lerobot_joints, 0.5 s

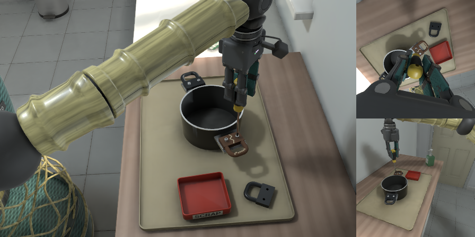R joints 117 21 78 71 114 97 -104, 859 -44 236, 0 -1 -100, -46 -89 1, 27. Torso joints 434. Camera 845 -688 836, -13 67 -73, 99 14 -5
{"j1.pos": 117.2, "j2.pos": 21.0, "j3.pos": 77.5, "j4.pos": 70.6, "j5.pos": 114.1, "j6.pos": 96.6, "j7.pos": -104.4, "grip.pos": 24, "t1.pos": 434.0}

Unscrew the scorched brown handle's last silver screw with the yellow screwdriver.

{"j1.pos": 118.8, "j2.pos": 20.5, "j3.pos": 75.2, "j4.pos": 70.0, "j5.pos": 116.4, "j6.pos": 95.4, "j7.pos": -72.3, "grip.pos": 16, "t1.pos": 434.9}
